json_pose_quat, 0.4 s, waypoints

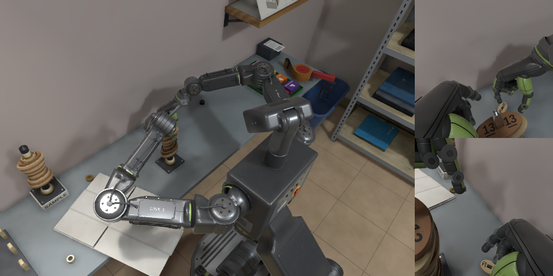R 524 10 122, -24 30 -92, 77 64 0, 28, tips 15 17 124, 15 77 125, 6 44 74, -10 40 66, -21 39 60. L 450 79 222, 1 -37 -93, -100 0 0, 72, tips 15 13 123, 15 -106 123, 6 -43 75, -10 -40 66, -22 -39 59. Base. Camera -205 618 1123, 42 -52 -74, -73 -68 6
{"right": {"position": [0.524, 0.010, 0.122], "rotation": [0.177, -0.417, -0.887, -0.083], "gripper": 0.028, "thumb": [0.015, 0.017, 0.124], "index": [0.015, 0.077, 0.125], "middle": [0.006, 0.044, 0.074], "ring": [-0.010, 0.040, 0.066], "little": [-0.021, 0.039, 0.060]}, "left": {"position": [0.450, 0.079, 0.222], "rotation": [0.133, 0.695, -0.694, 0.136], "gripper": 0.072, "thumb": [0.015, 0.013, 0.123], "index": [0.015, -0.106, 0.123], "middle": [0.006, -0.043, 0.075], "ring": [-0.010, -0.040, 0.066], "little": [-0.022, -0.039, 0.059]}, "base": [0.000, 0.000, 0.000]}

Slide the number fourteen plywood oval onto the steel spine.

{"right": {"position": [0.565, 0.011, 0.059], "rotation": [0.172, -0.422, -0.886, -0.080], "index": [0.014, 0.077, 0.125], "middle": [0.006, 0.043, 0.074], "ring": [-0.010, 0.040, 0.067]}, "left": {"position": [0.487, 0.160, 0.187], "rotation": [0.107, 0.800, -0.573, 0.143], "gripper": 0.051, "thumb": [0.015, 0.001, 0.125], "index": [0.015, -0.087, 0.120], "middle": [0.006, -0.043, 0.074], "little": [-0.021, -0.040, 0.058]}}
